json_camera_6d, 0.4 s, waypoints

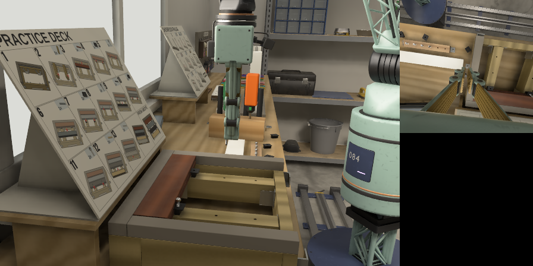R 76 -8 909, -1 95 30, -15 29 -95, 8. Base. Camera 388, 3 -96 -28
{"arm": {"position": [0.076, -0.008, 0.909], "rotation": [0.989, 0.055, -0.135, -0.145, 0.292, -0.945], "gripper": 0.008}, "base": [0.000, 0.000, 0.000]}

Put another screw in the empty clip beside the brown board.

{"arm": {"position": [0.019, 0.009, 0.832], "rotation": [0.989, 0.067, -0.132, -0.145, 0.275, -0.950], "gripper": 0.000}, "base": [0.000, 0.000, 0.000]}
